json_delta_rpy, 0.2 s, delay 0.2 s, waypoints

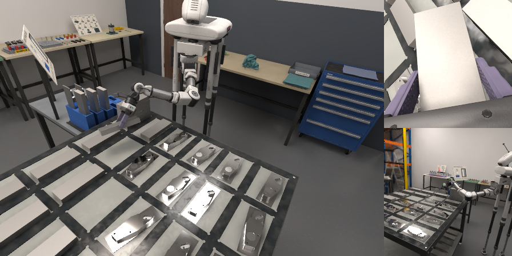R 954 -144 139, 68 -19 -71, -58 -73 -36, 75. Base. Camera 1751 502 820, -78 -23 -58, -32 94 6

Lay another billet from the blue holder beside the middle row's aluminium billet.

{"arm": {"position": {"x": 52.2, "y": 42.9, "z": -68.5}, "rotation": {"roll": -16.3, "pitch": 6.4, "yaw": 16.7}, "grip": 0.59}, "base": {"forward": -0.1, "left": -0.1, "turn_left": 0.0}}
